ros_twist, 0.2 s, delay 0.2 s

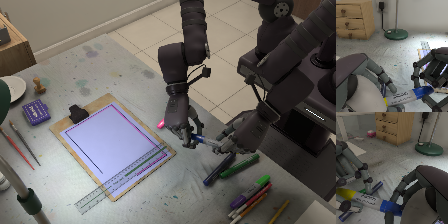R 574 -42 797, -22 49 -84, 91 42 0, 6, tips 15 26 121, 17 57 123, 7 37 66, -9 37 58, -23 35 52. L 551 8 816, 25 -52 -82, -91 -42 -1, 12, tips 16 -22 140, 15 -61 141, 7 -37 66, -9 -37 57, -23 -35 52. Camera 1009 310 1523, -45 -50 -74, -75 66 0

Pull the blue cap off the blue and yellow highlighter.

right_twist: {linear: {x: 0.000, y: 0.000, z: 0.000}, angular: {x: 0.00, y: 0.00, z: 0.00}}
right_gripper: {position: 0.000}
right_thumb: {thumb_x: 0.000, thumb_y: 0.000, thumb_z: 0.000}
right_index: {index_x: 0.000, index_y: 0.000, index_z: 0.000}
right_middle: {middle_x: 0.000, middle_y: 0.000, middle_z: 0.000}
right_ring: {ring_x: 0.000, ring_y: 0.000, ring_z: 0.000}
right_little: {little_x: 0.000, little_y: 0.000, little_z: 0.000}
left_twist: {linear: {x: 0.001, y: 0.000, z: -0.005}, angular: {x: 0.00, y: 0.00, z: 0.00}}
left_gripper: {position: 0.012}
left_thumb: {thumb_x: 0.000, thumb_y: 0.000, thumb_z: 0.000}
left_index: {index_x: 0.000, index_y: 0.000, index_z: 0.000}
left_middle: {middle_x: 0.000, middle_y: 0.000, middle_z: 0.000}
left_ring: {ring_x: 0.000, ring_y: 0.000, ring_z: 0.000}
left_little: {little_x: 0.000, little_y: 0.000, little_z: 0.000}
